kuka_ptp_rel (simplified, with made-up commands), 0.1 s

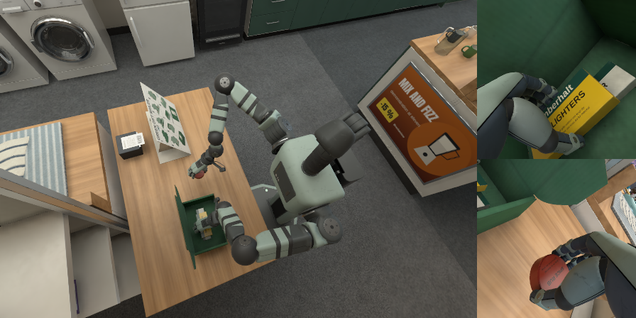R joints 125 52 33 132 36 34 -36, 435 -226 123, 0 -1 -100, 99 14 0, 52, tips 13 10 105, 17 76 107, 3 73 105, -11 71 102. L joints 98 0 51 99 56 34 9, 481 9 36, -1 0 -100, -100 -1 1, 50, tips 12 -5 104, 18 -68 105, 3 -68 105, -11 -68 102. Torso joints 772. Base. Camera 466 183 1197, -21 -37 -91, -94 32 9

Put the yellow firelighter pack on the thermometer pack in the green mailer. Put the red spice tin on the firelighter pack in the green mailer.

R: GRIP(37.0)
L: PTP_REL {A1 -0.33, A2 -0.10, A3 -0.23, A4 -0.32, A5 -0.30, A6 0.15, A7 -0.19}
L: GRIP(35.0)
